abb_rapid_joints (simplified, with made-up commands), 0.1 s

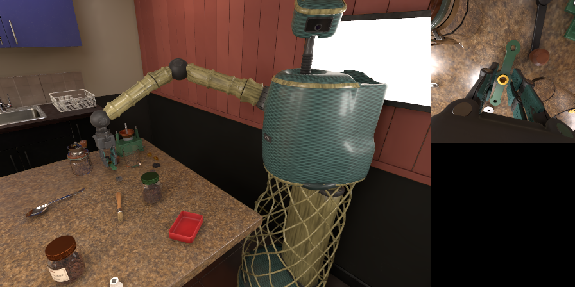R joints 112 32 39 71 124 63 89, 919 -340 54, 0 0 -100, -92 -39 0, 29. Torso joints 806. Base. Camera 730 838 637, -29 -86 -41, -95 32 0
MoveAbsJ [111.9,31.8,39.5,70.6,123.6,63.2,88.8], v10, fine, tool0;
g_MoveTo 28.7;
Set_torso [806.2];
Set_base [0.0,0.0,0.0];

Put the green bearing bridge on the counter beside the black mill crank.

MoveAbsJ [110.3,31.7,39.3,70.4,123.1,61.4,89.0], v200, fine, tool0;
g_MoveTo 0.0;
